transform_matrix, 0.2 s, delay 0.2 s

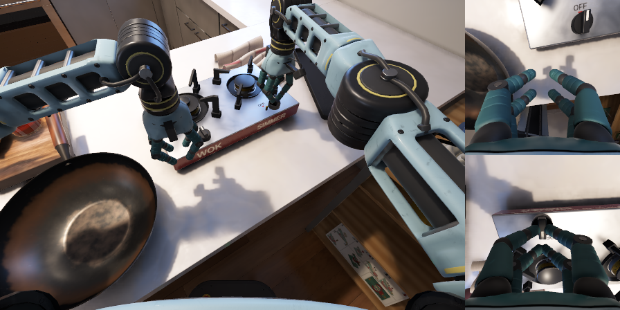R 635 -116 107, -3 3 -100, -49 87 4, 5, tips 18 -10 130, 19 10 130, -19 4 131, -19 -5 130. L 400 118 146, 0 0 -100, 35 -94 0, 19, tips 19 18 131, 19 -18 131, -19 -18 131, -19 17 131. Base. Head 0 55. Camera 127 1 524, 57 0 -82, 0 -100 0
right matrix: -0.873 -0.486 -0.034 0.635 -0.487 0.873 0.028 -0.116 0.016 0.041 -0.999 0.107; gripper: 0.005; thumb: 0.018 -0.010 0.130; index: 0.019 0.010 0.130; middle: -0.019 0.004 0.131; ring: -0.019 -0.005 0.130
left matrix: 0.936 0.351 0.005 0.400 0.352 -0.936 -0.003 0.118 0.003 0.005 -1.000 0.146; gripper: 0.019; thumb: 0.019 0.018 0.131; index: 0.019 -0.018 0.131; middle: -0.019 -0.018 0.131; ring: -0.019 0.017 0.131
base: 0.000 0.000 0.000
head: 0.001 0.960

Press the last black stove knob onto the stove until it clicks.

right matrix: -0.873 -0.487 -0.035 0.635 -0.487 0.873 0.028 -0.116 0.017 0.041 -0.999 0.104; gripper: 0.000; thumb: 0.018 0.016 0.114; index: 0.018 -0.033 0.091; middle: -0.019 -0.037 0.091; ring: -0.019 0.036 0.092
left matrix: 0.936 0.351 0.005 0.400 0.351 -0.936 -0.003 0.118 0.004 0.005 -1.000 0.146; middle: -0.019 -0.017 0.131
